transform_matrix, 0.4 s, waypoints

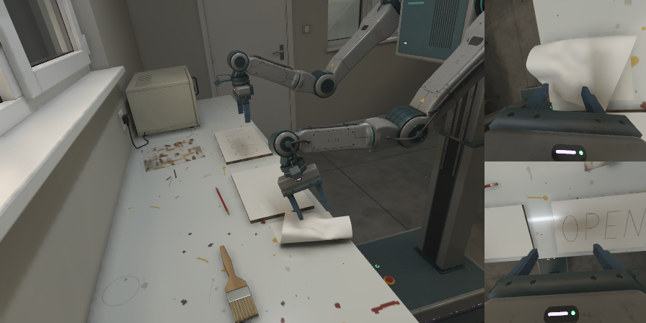R 725 -240 184, 0 0 -100, 0 -100 0, 110. L 659 254 39, -25 33 -91, 91 -25 -34, 65. Camera 949 892 565, -15 -88 -45, -97 22 -11
right matrix: 1.000 0.000 0.000 0.725 0.000 -1.000 -0.001 -0.240 0.000 0.001 -1.000 0.184; gripper: 0.110
left matrix: 0.341 0.906 -0.252 0.659 0.910 -0.252 0.328 0.254 0.234 -0.341 -0.910 0.039; gripper: 0.065

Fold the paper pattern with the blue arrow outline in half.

right matrix: 1.000 0.000 0.001 0.725 0.000 -1.000 -0.001 -0.240 0.001 0.001 -1.000 0.184
left matrix: -0.013 0.975 -0.220 0.653 0.979 0.057 0.193 0.244 0.201 -0.213 -0.956 0.029
